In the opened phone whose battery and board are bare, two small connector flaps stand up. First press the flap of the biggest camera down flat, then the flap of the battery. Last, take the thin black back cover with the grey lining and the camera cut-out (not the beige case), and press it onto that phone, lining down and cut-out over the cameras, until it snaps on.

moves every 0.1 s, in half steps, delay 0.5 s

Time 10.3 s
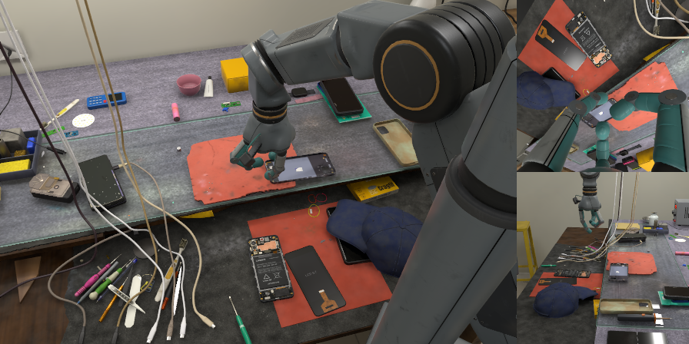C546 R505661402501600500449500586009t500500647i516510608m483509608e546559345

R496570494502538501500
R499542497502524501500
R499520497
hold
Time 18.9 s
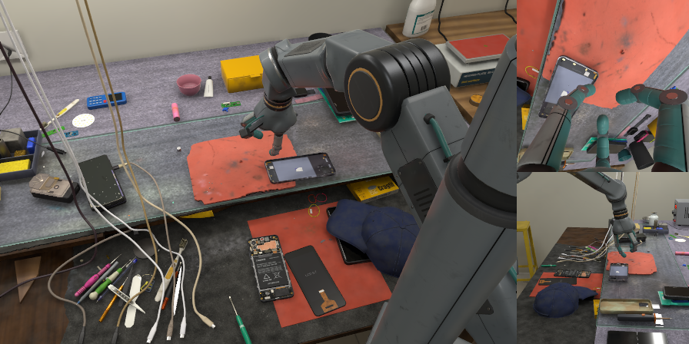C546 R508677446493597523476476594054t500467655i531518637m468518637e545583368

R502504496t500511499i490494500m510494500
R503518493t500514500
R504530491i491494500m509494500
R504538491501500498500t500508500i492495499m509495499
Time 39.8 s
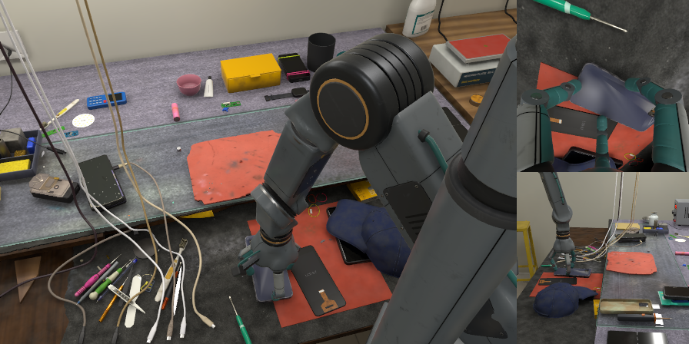C546 R508706372498600500482499598074t500456646i540522646m459522646e531571349

hold
R501500498
R501498498t500498500i497500500m504500500
Rt500493501i502503500m498503500
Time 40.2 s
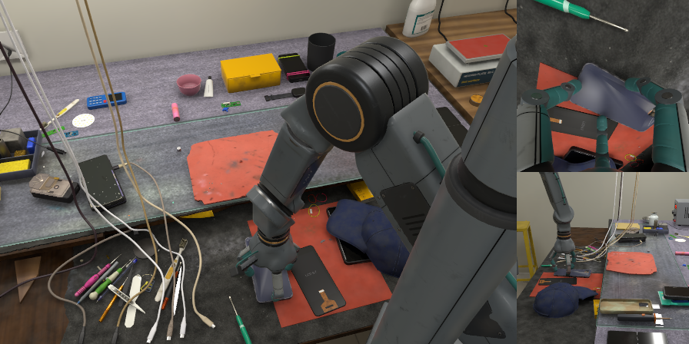C546 R508707372499600499482500598074t500457646i540521646m459521646e530572349

R501496498t500490501i506505500m495505500
R502486501t500491500i507505500m494505500
R501476503t500507500i494497500m506497500
R499474511t500512500i490494500m510494500
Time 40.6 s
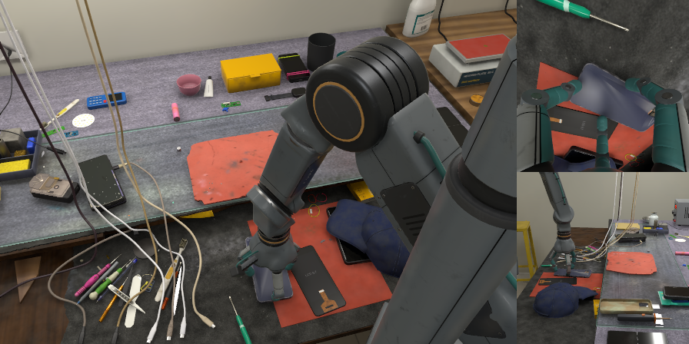C546 R508707373500600499482501598074t500457646i540522646m459522646e530572349

R498480519t500512500
R497488525t500512500i490494500m510494500
R496492527501498498500t500506499i493496499m507496499
R495494529t500516496i480489494m520489494
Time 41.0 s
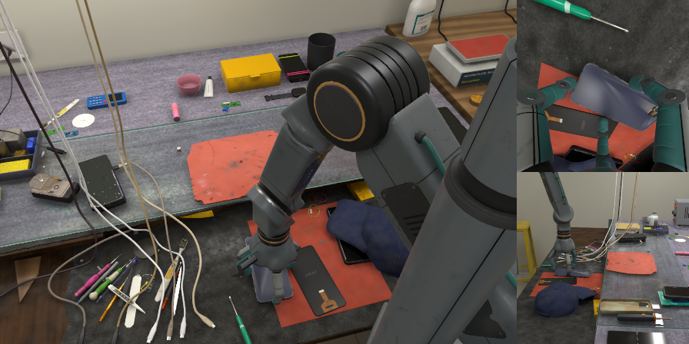C546 R508706372500600499482500598087t500448647i544526646m456526646e531572349

R497496530t500502500i498499500m502499500
R497496530t500510498i489493497m512493497
R497496530t500495502i506503503m494503503
R496494527
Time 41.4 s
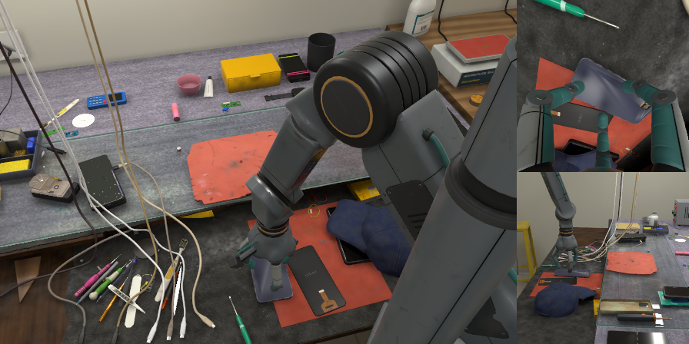C546 R507703375499600499482500598059t500463647i533519647m467519647e532570348

R497496525
R498496519
hold
Ri501501500
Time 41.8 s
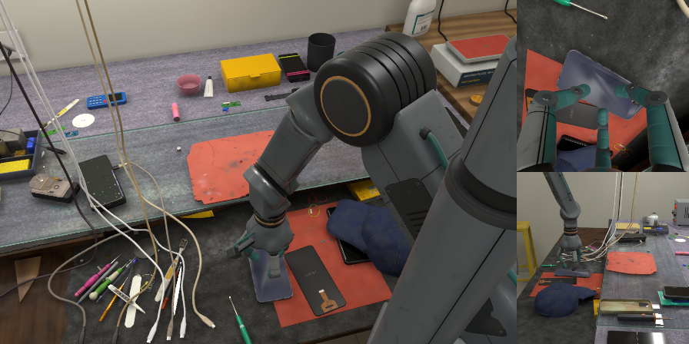C546 R506702380500600500481500598037t500472645i523513644m478513644e533572350

hold
R501498498
hold
hold
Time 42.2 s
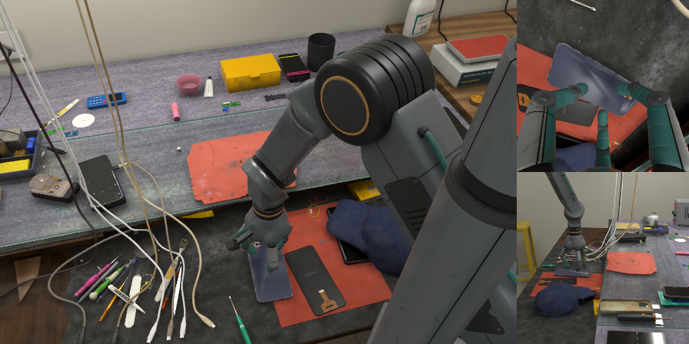C546 R506702384500600500481500598049t500467646i528516647m472516647e533573352

R503528499
R504546500
R504508500
R503442499t500494500i505503500m494503500
R503400499t500490500i509505500m490506500
R501390498m491505500
R501404498m495503500
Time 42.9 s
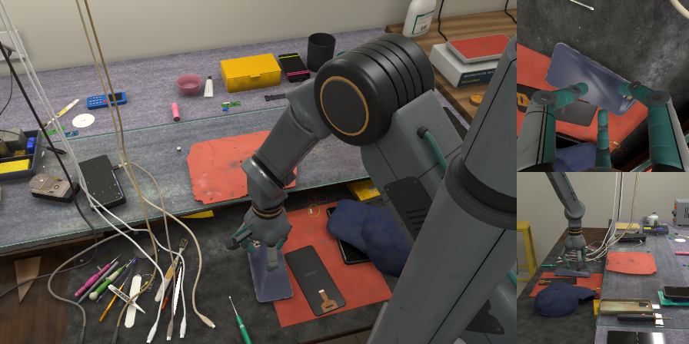C546 R505703385500600500481500598050t500467646i529517647m472516647e533573352

R501420498
R503440499
R502458501
R502476501
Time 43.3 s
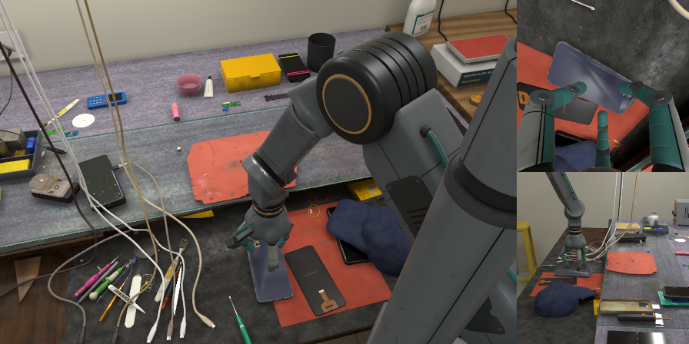C546 R506699385500600500481500598059t500462647i532519647m468518647e534571351

hold
hold
hold
hold
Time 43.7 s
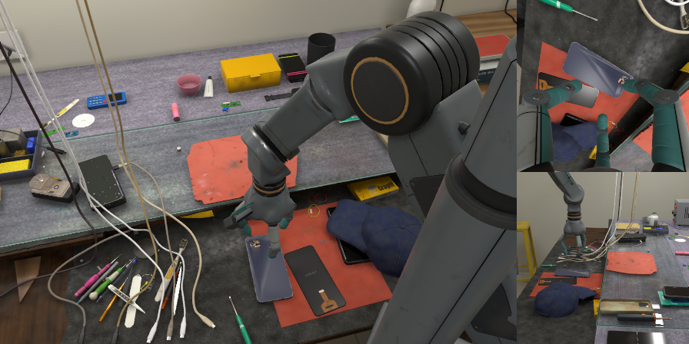C546 R506684384500600500481500598069t500457646i537521646m463521647e539562344

R501514498t500510500i491495500m505498500
R503532499
R503552499t500505500i496498500
R503564499t500503500i497498500m505497500
